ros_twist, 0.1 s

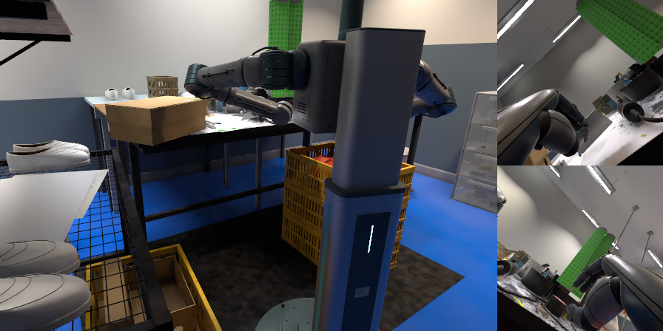R 518 -112 879, 87 17 -47, 45 10 88, 28, tips 15 26 122, 24 69 123, 6 69 123, -9 31 79, -19 32 70. L 534 146 865, 76 27 -59, -56 -19 -80, 0, tips 16 -45 119, 23 -57 122, 7 -55 122, -8 -29 64, -17 -31 56. Camera -800 504 1083, 92 -23 -32, -24 -97 1

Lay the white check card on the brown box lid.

right_twist: {linear: {x: 0.000, y: 0.000, z: 0.000}, angular: {x: 0.00, y: 0.00, z: 0.00}}
right_gripper: {position: 0.028}
right_thumb: {thumb_x: 0.000, thumb_y: 0.000, thumb_z: 0.000}
right_index: {index_x: 0.000, index_y: 0.000, index_z: 0.000}
right_middle: {middle_x: 0.000, middle_y: 0.000, middle_z: 0.000}
right_ring: {ring_x: 0.000, ring_y: 0.000, ring_z: 0.000}
right_little: {little_x: 0.000, little_y: 0.000, little_z: 0.000}
left_twist: {linear: {x: 0.038, y: 0.075, z: 0.117}, angular: {x: 0.00, y: 0.00, z: 0.20}}
left_gripper: {position: 0.000}
left_thumb: {thumb_x: 0.000, thumb_y: 0.000, thumb_z: 0.000}
left_index: {index_x: 0.000, index_y: 0.000, index_z: 0.000}
left_middle: {middle_x: 0.000, middle_y: 0.000, middle_z: 0.000}
left_ring: {ring_x: 0.000, ring_y: 0.000, ring_z: 0.000}
left_little: {little_x: 0.000, little_y: 0.000, little_z: 0.000}
